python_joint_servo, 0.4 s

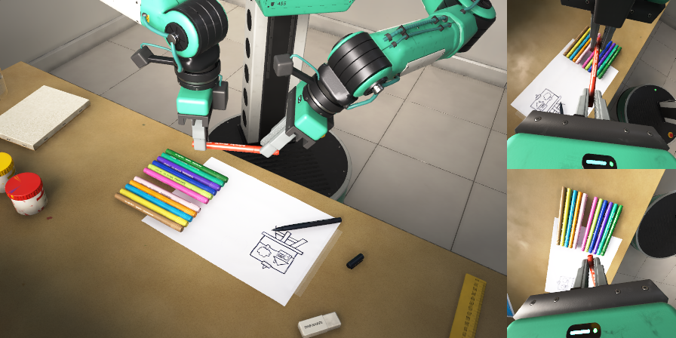R joints 110 58 -113 102 99 -81 -30, 579 -356 879, 0 1 -100, -94 33 1, 11. L joints 80 -7 -75 57 99 -75 -50, 617 -246 880, -19 -54 -82, -94 34 0, 11. Torso joints 510. Camera 1176 -443 1385, -69 21 -69, 25 97 5
right.servo_j([1.920, 1.019, -1.980, 1.780, 1.732, -1.421, -0.522])
right.gripper.move(0.011)
left.servo_j([1.398, -0.125, -1.302, 0.989, 1.724, -1.305, -0.881])
left.gripper.move(0.011)
torso.move(0.510)

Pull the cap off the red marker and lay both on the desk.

right.servo_j([1.920, 1.020, -1.980, 1.780, 1.730, -1.420, -0.517])
right.gripper.move(0.000)
left.servo_j([1.400, -0.046, -1.306, 1.034, 1.752, -1.319, -0.909])
left.gripper.move(0.000)
